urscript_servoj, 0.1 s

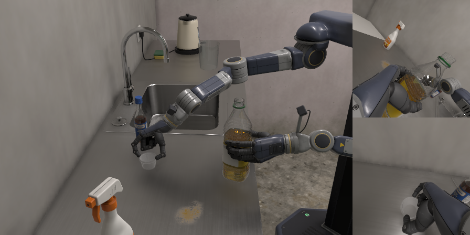R joints 26 82 -85 34 52 -47 86, 799 -319 36, 42 28 -86, 58 -82 1, 35, tips 17 13 112, 15 81 113, 6 45 63, -10 43 56, -22 42 50. L joints 28 61 -80 86 27 -17 117, 605 -90 140, 13 -98 -17, -99 -14 0, 74, tips 16 -4 124, 21 -93 125, 4 -93 125, -13 -92 122, -27 -89 109. Torso joints 556. Camera 1326 551 729, -53 -70 -47, -79 62 -4
servoj([0.4485, 1.4342, -1.4912, 0.5987, 0.9055, -0.8170, 1.5091]) # right
rq_move(162) # right
set_thumb([0.017, 0.013, 0.112]) # right
set_index([0.015, 0.081, 0.113]) # right
set_middle([0.006, 0.045, 0.063]) # right
set_ring([-0.010, 0.043, 0.056]) # right
set_little([-0.022, 0.042, 0.050]) # right
servoj([0.4880, 1.0644, -1.4024, 1.5056, 0.4739, -0.2976, 2.0395]) # left
rq_move(59) # left
set_thumb([0.016, -0.004, 0.124]) # left
set_index([0.021, -0.093, 0.125]) # left
set_middle([0.004, -0.093, 0.125]) # left
set_ring([-0.013, -0.092, 0.122]) # left
set_little([-0.027, -0.089, 0.109]) # left
set_torso([0.556])

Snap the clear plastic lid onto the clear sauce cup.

servoj([0.4472, 1.4363, -1.4858, 0.5966, 0.9144, -0.8283, 1.4978]) # right
rq_move(201) # right
set_thumb([0.017, 0.019, 0.112]) # right
set_index([0.016, 0.074, 0.112]) # right
servoj([0.4867, 1.0652, -1.4021, 1.5041, 0.4750, -0.2981, 2.0399]) # left
rq_move(99) # left
set_thumb([0.018, -0.047, 0.117]) # left
set_index([0.020, -0.066, 0.124]) # left
set_middle([0.004, -0.079, 0.124]) # left
set_ring([-0.012, -0.086, 0.122]) # left
set_little([-0.027, -0.088, 0.110]) # left
